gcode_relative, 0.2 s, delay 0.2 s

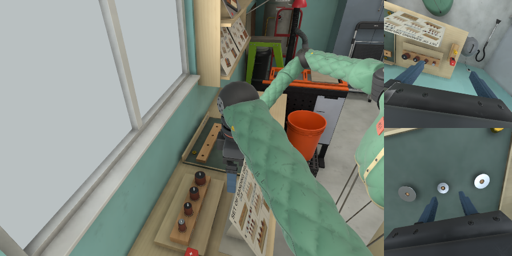R 603 -366 68, 1 0 -100, 5 100 0, 52. L 618 315 585, 0 0 -100, 0 100 0, 110. Base. Camera 581 770 1058, 25 -77 -59, -96 -26 -6

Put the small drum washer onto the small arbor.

T1 G91 G1 X-2.1 Y-2.6 Z-2.1
